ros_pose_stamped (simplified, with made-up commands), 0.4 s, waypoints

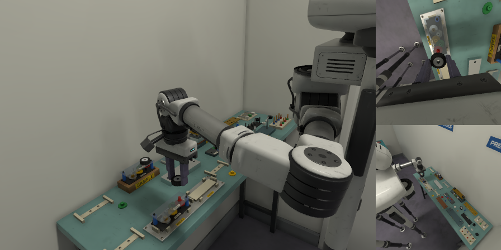R 507 284 930, 1 1 -100, 100 0 1, 37. Base. Camera 85 733 1347, 59 -71 -39, -78 -62 -5
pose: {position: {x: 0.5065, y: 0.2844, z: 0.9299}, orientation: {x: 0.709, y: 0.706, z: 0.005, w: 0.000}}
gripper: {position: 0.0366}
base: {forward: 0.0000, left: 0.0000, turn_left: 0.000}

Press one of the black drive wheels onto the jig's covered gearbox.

pose: {position: {x: 0.5061, y: 0.2833, z: 0.9269}, orientation: {x: 0.708, y: 0.706, z: 0.004, w: 0.000}}
gripper: {position: 0.0266}
base: {forward: -0.0001, left: -0.0002, turn_left: 0.000}
